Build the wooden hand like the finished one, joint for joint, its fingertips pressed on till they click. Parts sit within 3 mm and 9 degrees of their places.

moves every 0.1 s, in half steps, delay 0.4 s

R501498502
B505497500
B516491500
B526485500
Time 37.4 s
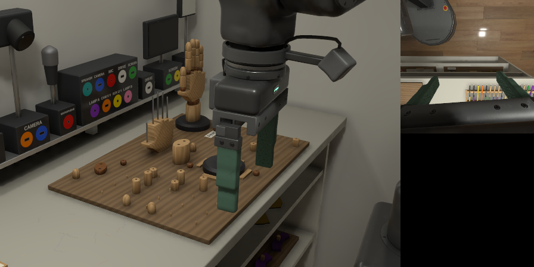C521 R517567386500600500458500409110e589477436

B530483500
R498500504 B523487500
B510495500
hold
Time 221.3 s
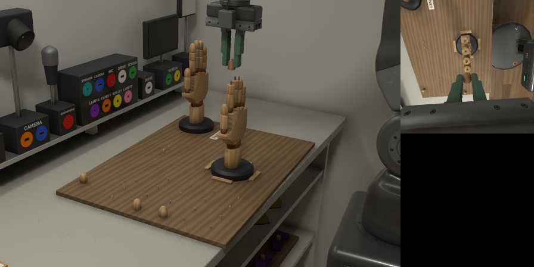C521 R521573536500600500588500453016e581477477

R502520499
R502524499
hold
R502514499
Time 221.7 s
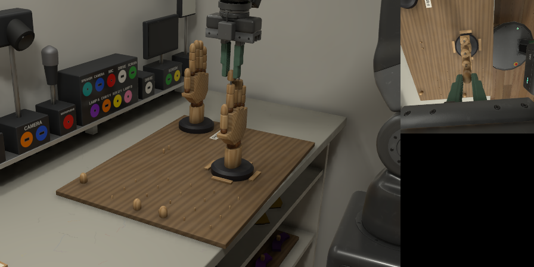C521 R521579536500600500588500453016e579477478

hold
hold
R503506500
R503498500
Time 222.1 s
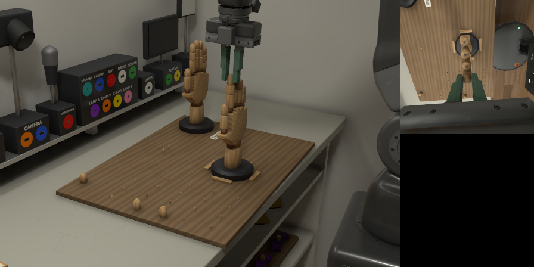C521 R521580536499600500588501453016e578477478

R501494502
R500492500
hold
R500494497
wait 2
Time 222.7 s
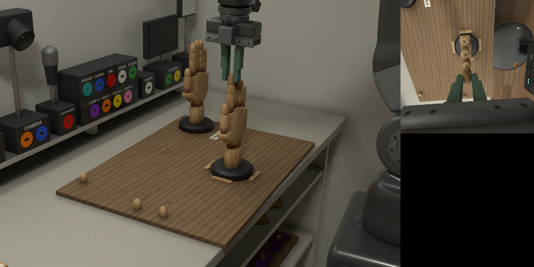C521 R521580536500600500588500453016e579477478

R502502499
R502504499
R502502499
hold
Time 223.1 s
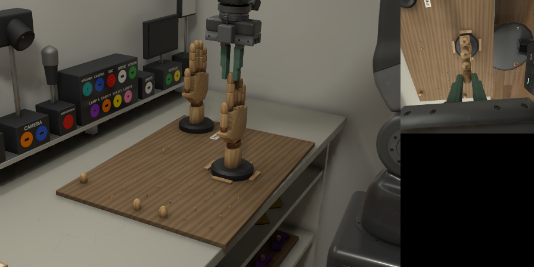C521 R521579536500600500588500453016e579477478

hold
R502498499500500500518
hold
hold
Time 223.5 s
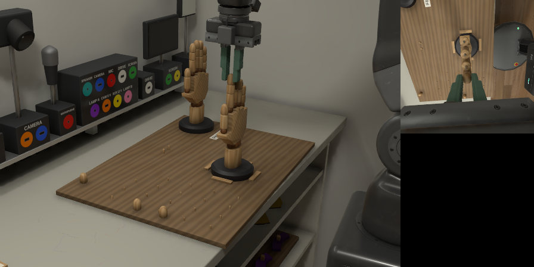C521 R521580536500600500588500453016e579477478

hold
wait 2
R499490498
R499472498
R490464497
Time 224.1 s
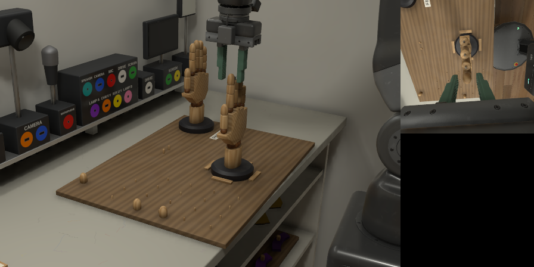C521 R521580536500600500588500453034e579477478

R472472493
R448494492
R427522490
R415544487
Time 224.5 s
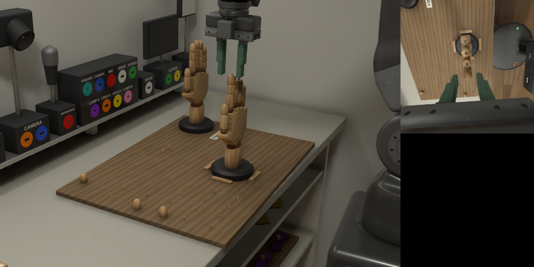C521 R520575536500600500588500453034e580477477

R410556488
R410558488
R412558487
R413558485
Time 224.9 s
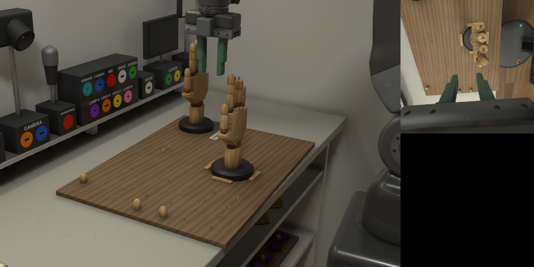C521 R505579534500600500588500453034e569480481

R412558487
R413558488
R415560487
R413558485
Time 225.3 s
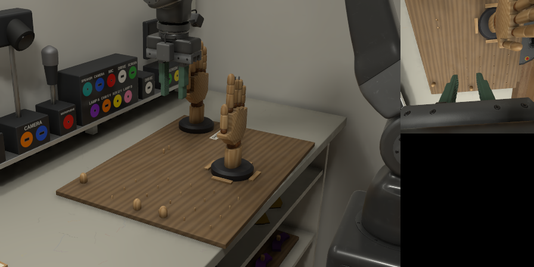C521 R485592531501600500588499453034e551488485

R413558488
R413558488
R413558488
R420562488
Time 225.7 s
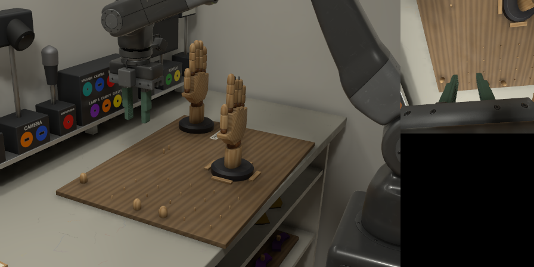C521 R465606528501600500588499453034e533500487

R433566491
R452558494
R478544497
R494526499
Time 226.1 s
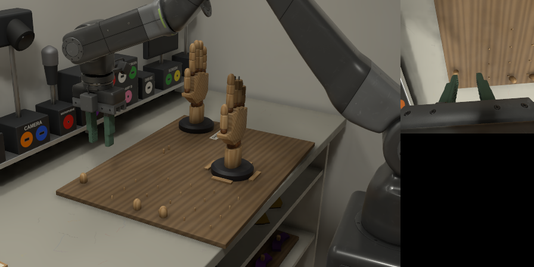C521 R445619526501600500588499453034e517516488

hold
R503500500
hold
hold
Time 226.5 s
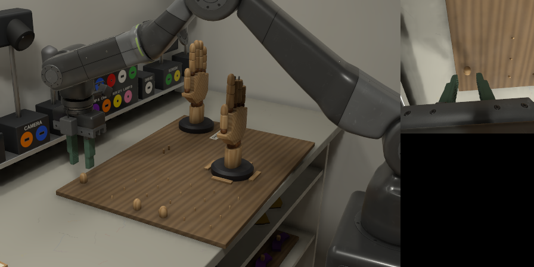C521 R438630525500600500588500453034e510525489

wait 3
R503496500
hold
R503498500
hold
R502502499
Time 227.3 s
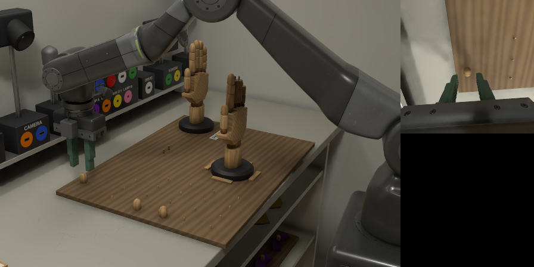C521 R438630525500600500588500453034e511525489

R503516500
R503530500
R501532502
R503526500
R502514499
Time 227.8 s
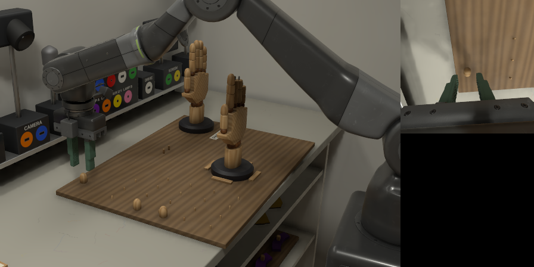C521 R439631525500600500588500453034e510526489

hold
hold
R503498500
R503498500500500500466
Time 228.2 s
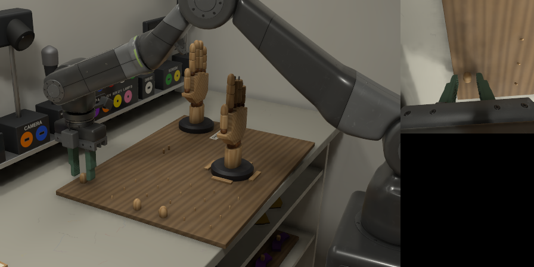C521 R439637525500600500588500453034e508529489

hold
hold
hold
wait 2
R503496500
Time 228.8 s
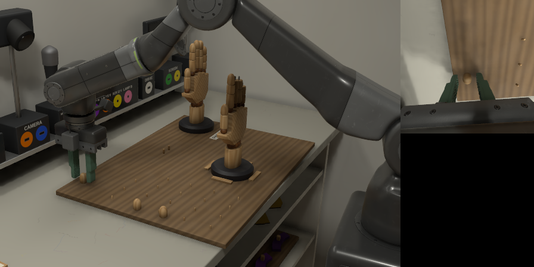C521 R439638525500600500588500453026e508529489

R503482500
R508464501
R526444505
R549432508
R567428512
